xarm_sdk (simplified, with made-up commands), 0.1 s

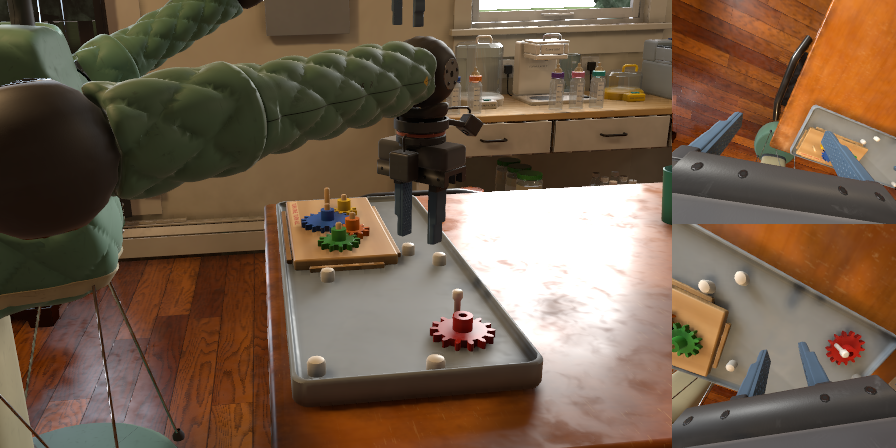R 583 -494 118, 0 0 -100, 50 -86 -1, 40. L 786 88 367, 0 0 -100, 0 -100 0, 110. Camera 253 -1308 420, 24 92 -32, 96 -26 -3
right.set_servo_cartesian([582.6, -494.3, 117.9, -179.7, 0.0, 30.2])
right.set_gripper_position(311)
left.set_servo_cartesian([785.6, 87.9, 367.3, -179.9, 0.1, 0.0])
left.set_gripper_position(850)

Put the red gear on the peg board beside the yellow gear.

right.set_servo_cartesian([585.1, -548.7, 109.9, -180.1, 0.2, 38.7])
left.set_servo_cartesian([786.0, 87.5, 367.1, -179.8, 0.1, 0.0])
